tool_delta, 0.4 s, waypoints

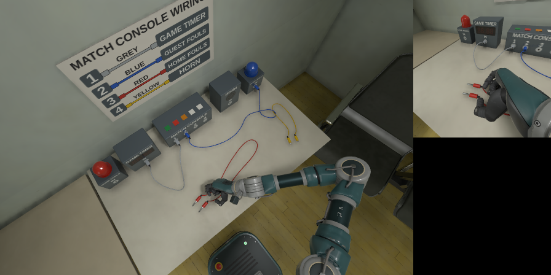R -17 968 102, -40 78 -48, -72 6 69, 14, tips 17 27 106, 17 67 108, 7 43 74, -10 40 66, -22 39 60. Base. Camera 1042, -4 92 38, 100 4 0

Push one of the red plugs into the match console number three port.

R491503499498490494501t499500500i500500500m500500500l500500500 B500500500
